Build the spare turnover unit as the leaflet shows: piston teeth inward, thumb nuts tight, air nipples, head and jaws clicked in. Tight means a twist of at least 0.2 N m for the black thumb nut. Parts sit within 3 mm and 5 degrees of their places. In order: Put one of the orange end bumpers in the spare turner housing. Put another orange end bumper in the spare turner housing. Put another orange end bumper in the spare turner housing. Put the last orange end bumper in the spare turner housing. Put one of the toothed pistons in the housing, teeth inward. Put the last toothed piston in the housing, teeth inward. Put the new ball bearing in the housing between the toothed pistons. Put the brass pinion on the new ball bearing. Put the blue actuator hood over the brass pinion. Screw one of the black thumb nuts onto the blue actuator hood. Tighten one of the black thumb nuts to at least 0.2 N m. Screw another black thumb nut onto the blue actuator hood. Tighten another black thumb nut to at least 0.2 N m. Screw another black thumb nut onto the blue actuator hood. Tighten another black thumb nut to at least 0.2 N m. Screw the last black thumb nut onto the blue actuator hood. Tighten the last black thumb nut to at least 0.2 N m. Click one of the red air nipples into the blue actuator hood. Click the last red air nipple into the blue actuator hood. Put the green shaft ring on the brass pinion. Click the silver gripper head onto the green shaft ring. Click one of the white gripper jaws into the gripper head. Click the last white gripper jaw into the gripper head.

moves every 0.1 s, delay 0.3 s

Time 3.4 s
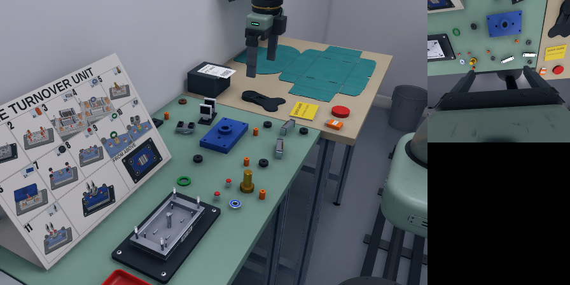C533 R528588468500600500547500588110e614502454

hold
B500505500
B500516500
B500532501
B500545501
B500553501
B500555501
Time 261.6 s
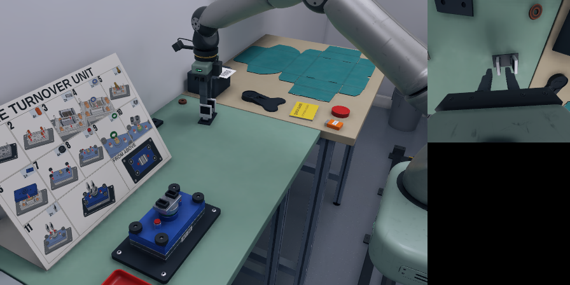C533 R494632511500600499529501596029e555539454

hold
R500509500
R500518500500499500500
R499520500
R500516500
R500510500
hold
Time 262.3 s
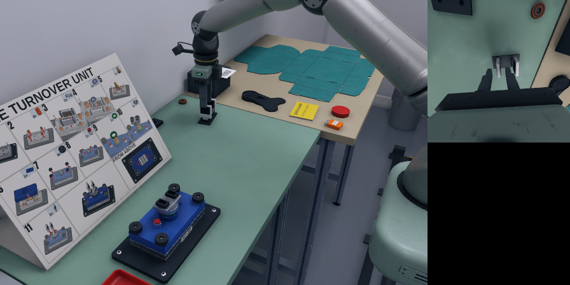C533 R494636511500600500529500596029e554541454

hold
R500499500500500500471
hold
hold
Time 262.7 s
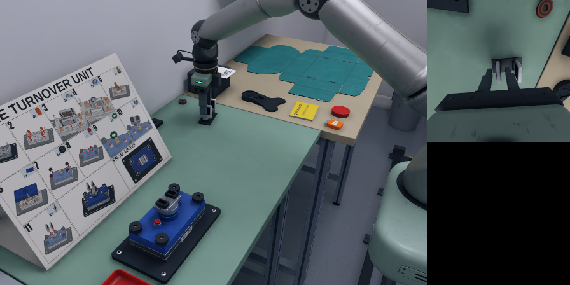C533 R494640511500600500529500596029e553543455

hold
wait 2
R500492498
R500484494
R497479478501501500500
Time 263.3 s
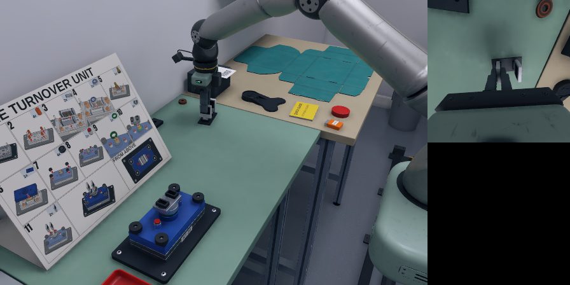C533 R494640511500600500529500596009e553543455

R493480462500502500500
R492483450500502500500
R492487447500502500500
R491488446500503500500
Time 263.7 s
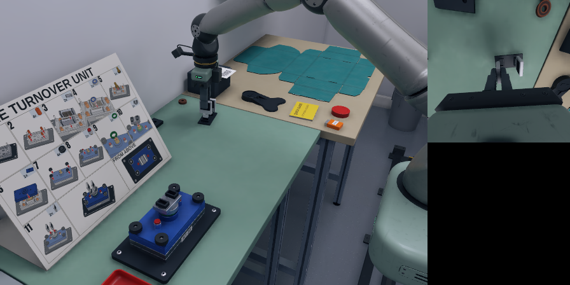C533 R494635507500600500529500596010e555538451

R491489445499503500500
R491490445499503500500
R491490445500503499500
R491489445500502499500
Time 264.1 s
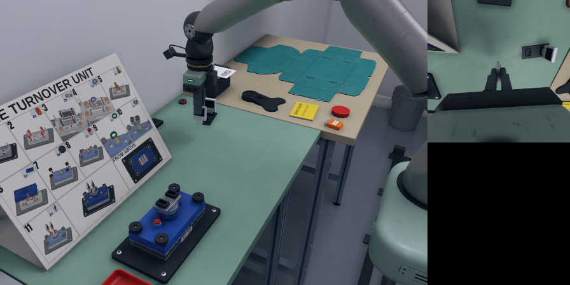C533 R490628484499600501533500594009e557528438

R491489446500502500500
R491490446500503500500
R491490445500503500500e503494472
R491490445500503500500e503495473
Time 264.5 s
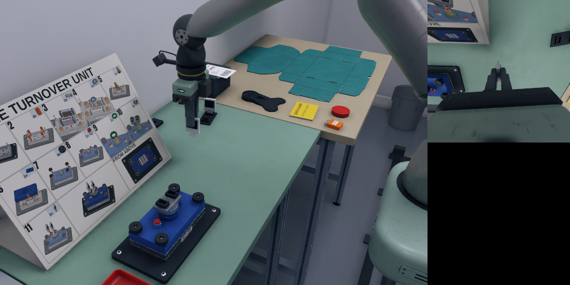C533 R486623459500600500537500593009e559523425

R491489445499503500500e503497475
R491489446499502500500
R491489446500502500500
R491490445500503500500
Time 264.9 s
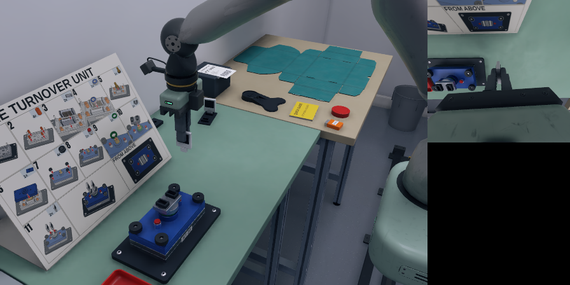C533 R483619435500600501541500591009e561520413

R491491446500503500500
R492493449500502500500
R493497455500502500500
R495502469
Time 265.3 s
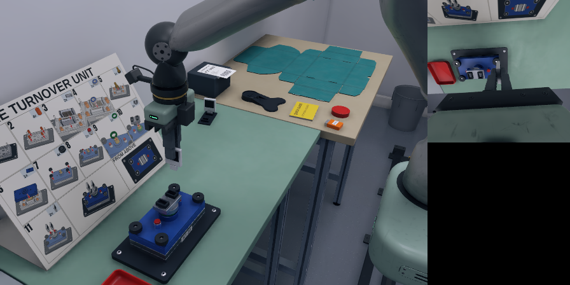C533 R480615414500600500544500590009e562520403

R497506483499501500500
R498505493
hold
R500500500
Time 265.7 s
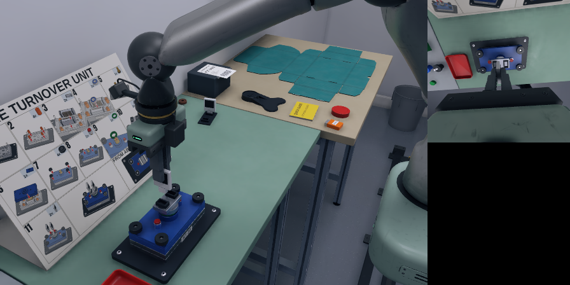C533 R477613392500600501547499588009e561522396

hold
hold
hold
hold
R501504500
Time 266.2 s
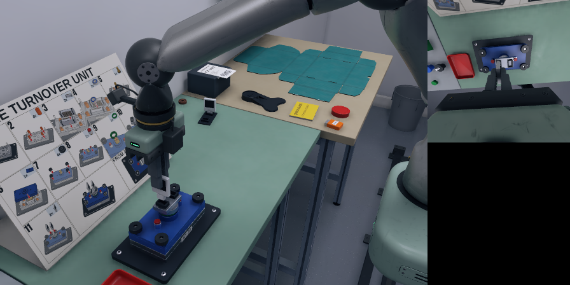C533 R476614390500600500548500588009e561522395

R501508500
R501509500
R500508500
R500508500
R500508500
hold
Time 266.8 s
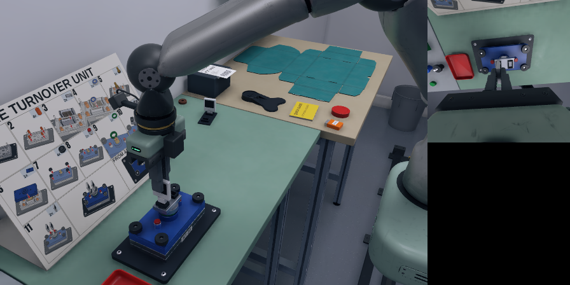C533 R477617390500600500547500588009e560523395

hold
hold
R500500500
R500496500
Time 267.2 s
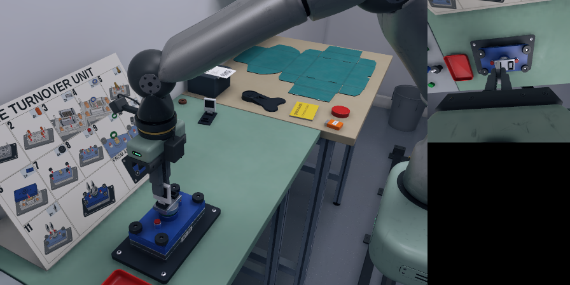C533 R477618390500600500547500588009e559523395

hold
hold
R500498500
hold
hold
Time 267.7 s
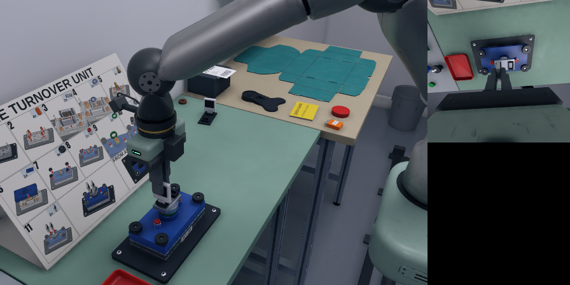C533 R477618390500600500547500588009e560523395

R500501500
R500504500501500500514
R500503500501500500508
R500501500500500500500
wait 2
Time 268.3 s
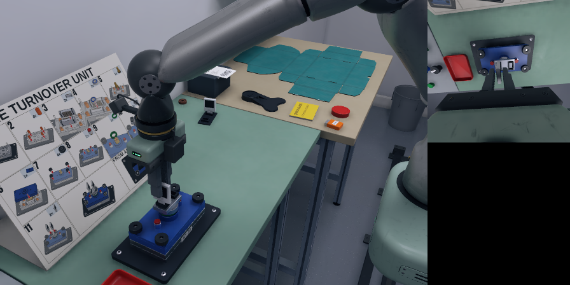C533 R476619390500600501547500588023e559523395

hold
R501492500
R501482502
R502471510
R503466521500499500512
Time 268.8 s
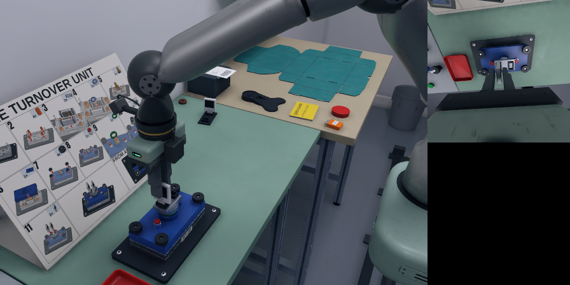C533 R477619390500600500548500588017e559524395

R506475536500498500500
R508491546500498500500
R509504551500498500500
R509510552500498500500
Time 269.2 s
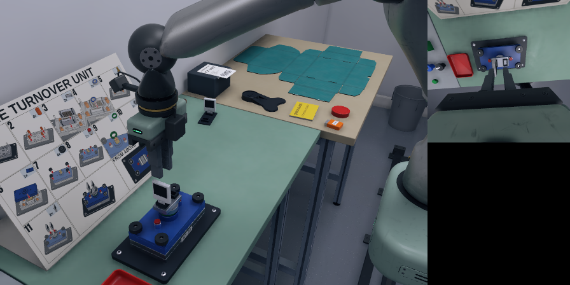C533 R477607395500600500547500588029e563520398

R509512551500498499500
R509512551500498499500
R509512551500498500500
R509512552500498500500e496503517
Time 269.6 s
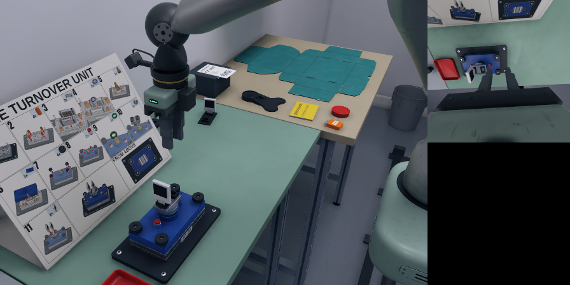C533 R481607416499600500544500590029e565517406

R509513551500498500500
R509513551501498500500
R509512552501498500500
R509512551500498500500
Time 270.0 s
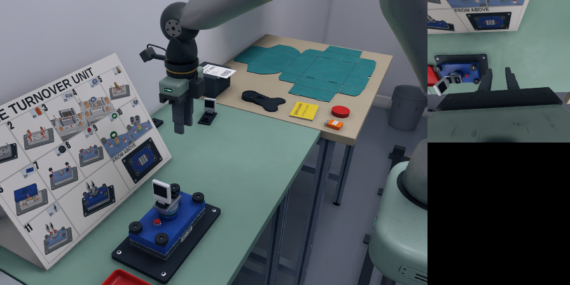C533 R484612439500600500541500591029e564518415

R509512551500498500500
R508511551
R508512551500498500500
R509512551
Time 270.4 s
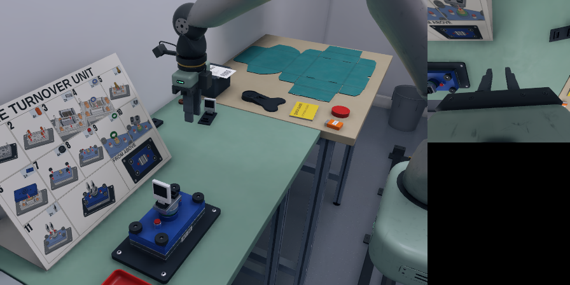C533 R488618462500600500538500592029e561521425

R509512551500498501500
R509512551501498501500
R509512552501498500500
R509512550500498500500
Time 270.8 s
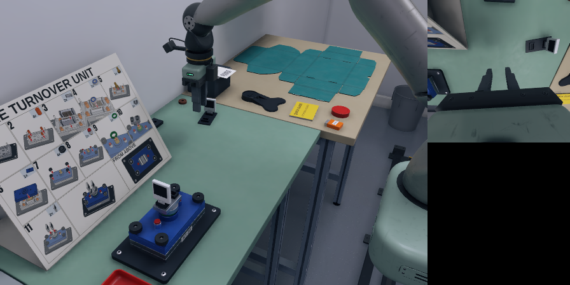C533 R492623485500600500536500593029e558527437

R508512547500498500500
R507510541
R505507529500499500500
R503504518
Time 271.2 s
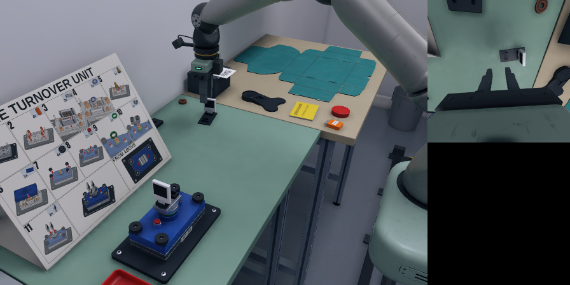C533 R495628507500600500533500595029e557535451

R501502508
hold
hold
hold
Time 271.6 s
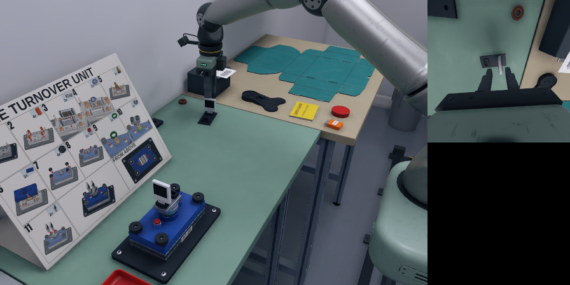C533 R497632521500600499531501595029e556543460

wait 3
R500509500500498500500
R500518500500497500500
R500520500500498500500
R500516500
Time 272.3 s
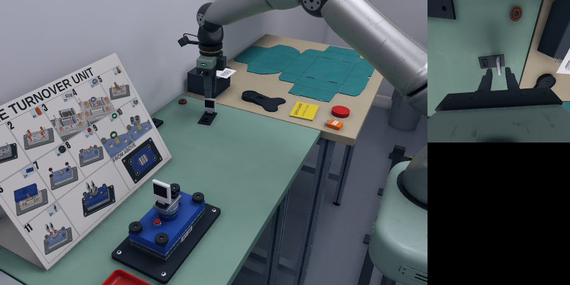C533 R497632521500600500531500595029e556543460

R500509500
hold
hold
R500500500500500500471
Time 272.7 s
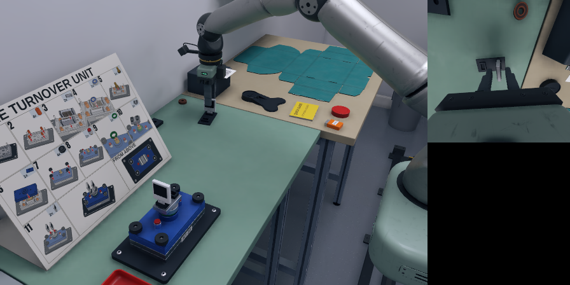C533 R497639521500600500528500596029e555546461

hold
hold
hold
hold
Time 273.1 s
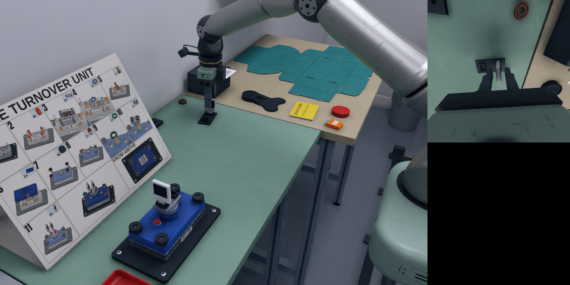C533 R497640521500600500528500596012e555546461

hold
R500493499
R499485496
R497480482e500484482
R495480466500502500500e500476472
R493483454e502474469
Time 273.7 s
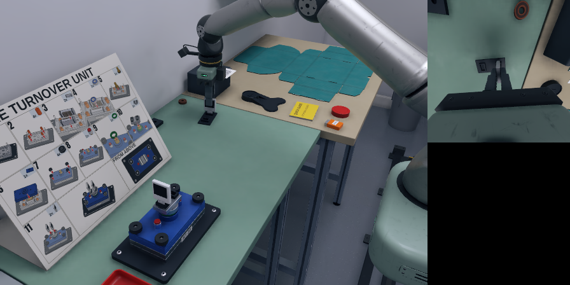C533 R497639521500600500528500596009e555545461

R493487451500502500500
R492490448500503499500
R492491448500503499500
R492491448500502500500
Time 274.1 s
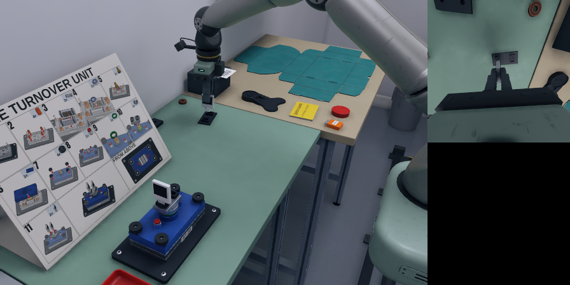C533 R495631508499600500530500595009e556536451

R492491449500502500500
R492491448500502500500
R492491448499503500500
R493490448499503500500
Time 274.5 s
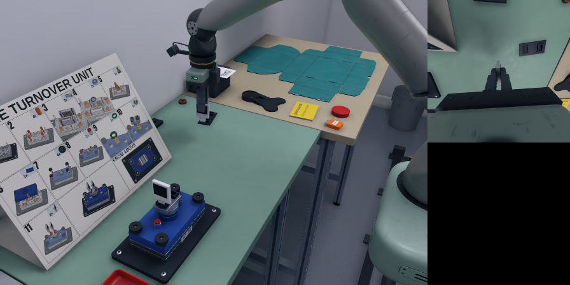C533 R492627485500600501534500594009e558527437

R493491449500502500500
R492491449500502500500
R492491449499503499500
R492491449
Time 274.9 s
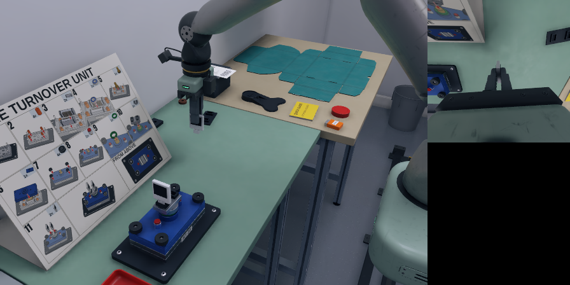C533 R489623462500600500538500593009e560522425

R492491449500502500500
R492491448500503500500
R492491448500503500500
R492491449500502500500
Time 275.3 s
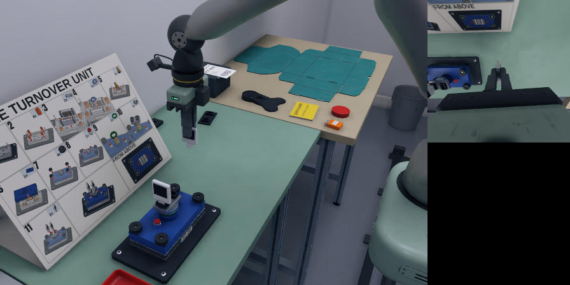C533 R487619442500600500541500591009e563519415

R492491450500502500500
R493494453500502500500e500502478
R494497458500502500500
R496500471
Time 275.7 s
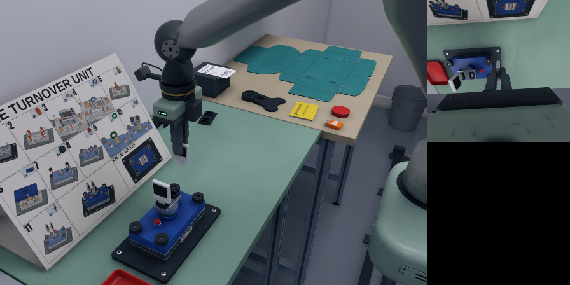C533 R483615417500600500544500590009e564518406

R498503484
R499503493
hold
hold
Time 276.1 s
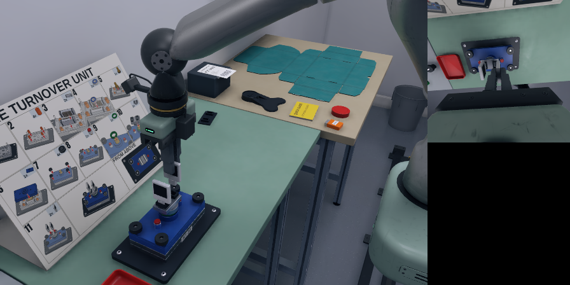C533 R481613399500600501547499588009e564519398

hold
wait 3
R500504500
R500508499
R500510499
